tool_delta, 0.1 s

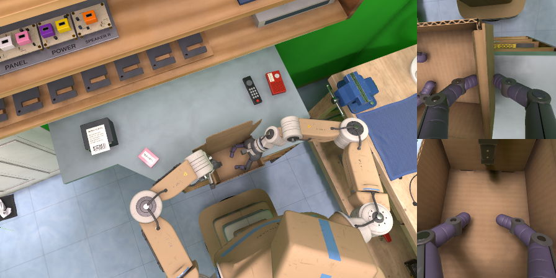R 123 1191 208, -59 76 -25, -37 2 93, 34, tips 0 -30 145, 0 21 144. L 21 1177 166, 16 98 6, -92 18 -35, 17, tips 0 15 145, 0 -18 146. Base. Camera 2087, 1 97 25, 100 -1 0

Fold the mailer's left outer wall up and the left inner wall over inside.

R490500508498498499508t500501501i500508502 L500501496500500500485t500485493i500529486 B500500500
